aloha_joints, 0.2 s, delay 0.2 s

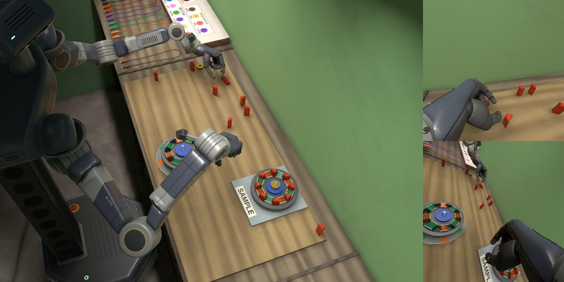R joints 60 71 -55 91 84 -90 -22, 504 -278 999, 0 0 -100, 71 71 0, 10, tips 15 29 124, 15 65 125, 7 43 74, -10 40 66, -21 39 59. L joints 40 56 -54 63 74 -55 15, 667 191 887, 4 -64 -76, -100 -4 -2, 9, tips 15 -30 124, 15 -64 125, 7 -43 75, -10 -40 66, -21 -39 60. Torso joints 524. Base. Camera 221 -947 2011, 22 58 -79, 94 -34 0
[0.706, 0.982, -0.949, 1.098, 1.283, -0.967, 0.270, 0.09, 0.015, -0.030, 0.124, 0.015, -0.064, 0.125, 0.007, -0.043, 0.075, -0.010, -0.040, 0.066, -0.021, -0.039, 0.060, 1.055, 1.236, -0.952, 1.595, 1.458, -1.569, -0.389, 0.10, 0.015, 0.029, 0.124, 0.015, 0.065, 0.125, 0.007, 0.043, 0.074, -0.010, 0.040, 0.066, -0.021, 0.039, 0.059, 0.524, 0.000, 0.000, 0.000]

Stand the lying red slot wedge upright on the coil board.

[0.627, 1.006, -0.856, 0.848, 1.337, -0.859, 0.219, 0.09, 0.015, -0.030, 0.124, 0.015, -0.063, 0.125, 0.006, -0.043, 0.074, -0.010, -0.040, 0.066, -0.021, -0.039, 0.060, 1.056, 1.236, -0.952, 1.596, 1.459, -1.570, -0.389, 0.10, 0.014, 0.029, 0.124, 0.015, 0.064, 0.125, 0.006, 0.043, 0.073, -0.010, 0.040, 0.065, -0.022, 0.039, 0.059, 0.524, 0.000, 0.000, 0.000]
